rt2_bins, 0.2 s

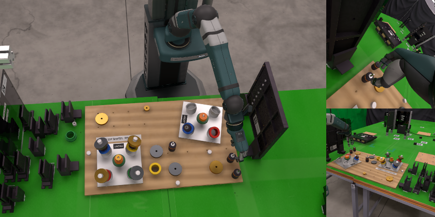R 719 82 116, 1 0 -100, 99 10 1, 44, tips 15 17 124, 21 76 125, 4 76 125. Base. Camera 1157 -405 1448, -46 15 -88, 22 97 6

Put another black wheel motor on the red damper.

0 128 129 124 128 128 128 138 128 128 128 128 128 128 128 128 128 128 128 128
